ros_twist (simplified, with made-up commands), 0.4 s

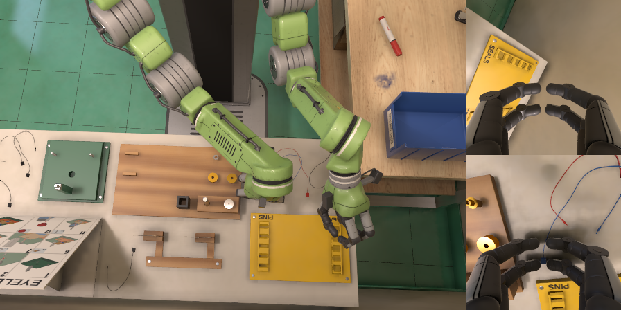R 432 155 1, -5 -3 -100, 12 99 -4, 9, tips 18 -13 131, 18 12 130, -18 12 130, -18 -12 130. L 550 329 162, 67 19 -72, 60 43 67, 6, tips 18 11 130, 18 -11 130, -18 -11 131, -18 11 131. Base. Camera 595 89 976, -26 -1 -97, -3 100 0

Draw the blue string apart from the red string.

right_twist: {linear: {x: 0.001, y: 0.001, z: -0.007}, angular: {x: 0.00, y: 0.00, z: -0.01}}
right_gripper: {position: 0.006}
right_thumb: {thumb_x: 0.000, thumb_y: 0.008, thumb_z: 0.001}
right_index: {index_x: 0.000, index_y: -0.006, index_z: 0.000}
right_middle: {middle_x: 0.000, middle_y: -0.006, middle_z: 0.000}
right_ring: {ring_x: 0.000, ring_y: 0.006, ring_z: 0.000}
left_twist: {linear: {x: 0.000, y: 0.000, z: 0.000}, angular: {x: 0.00, y: 0.00, z: 0.00}}
left_gripper: {position: 0.006}
left_thumb: {thumb_x: 0.000, thumb_y: 0.000, thumb_z: 0.000}
left_index: {index_x: 0.000, index_y: 0.000, index_z: 0.000}
left_middle: {middle_x: 0.000, middle_y: 0.000, middle_z: 0.000}
left_ring: {ring_x: 0.000, ring_y: 0.000, ring_z: 0.000}
cmd_vel: {linear: {x: 0.000, y: 0.000}, angular: {z: 0.000}}
